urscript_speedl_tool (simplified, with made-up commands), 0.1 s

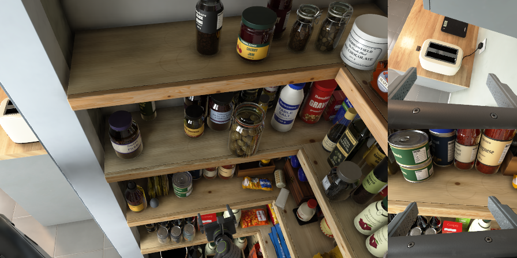R 82 1146 470, -17 48 86, 96 -12 25, 110. L -712 617 736, -12 76 64, 94 -11 31, 110. Camera 2130, 0 79 62, 100 0 0

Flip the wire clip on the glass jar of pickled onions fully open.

right: speedl(in_tool([0.000, 0.000, 0.000, 0.00, 0.00, 0.00]), a=5)
right: rq_move(12)
left: speedl(in_tool([0.002, 0.004, -0.003, 0.00, 0.00, 0.00]), a=5)
left: rq_move(0)
